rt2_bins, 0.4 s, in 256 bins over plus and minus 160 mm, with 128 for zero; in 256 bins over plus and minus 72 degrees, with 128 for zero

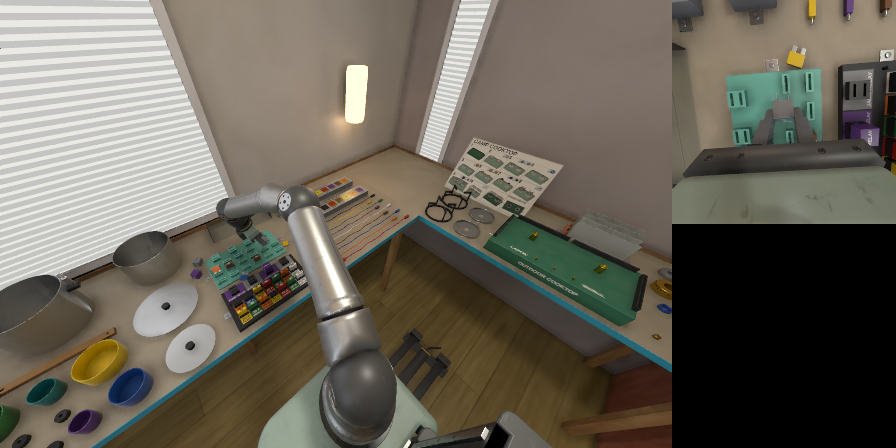R 696 -78 69, 1 -32 -95, -100 -1 0, 26. Base. Camera -4 97 773, 56 -47 -68, -65 -76 0

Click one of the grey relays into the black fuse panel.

0 87 116 139 178 128 127 255 128 128 128
